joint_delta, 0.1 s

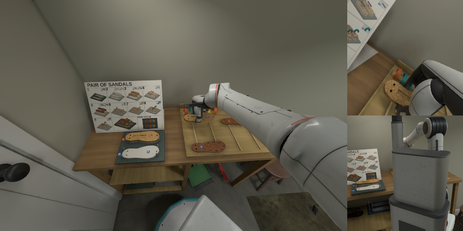R joints -47 1 112 -8 35 -9, 435 437 890, 0 1 -100, 68 73 1, 27, tips 21 33 177, 21 100 178, 9 61 94, -14 58 84, -30 58 75. Torso joints 328. Base. Head 43 46. Camera 0 212 1395, 51 47 -72, 68 -73 0

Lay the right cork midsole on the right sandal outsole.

R435466530415510625485t502526493i503475494m500501497r499501497l500500498 B500500500
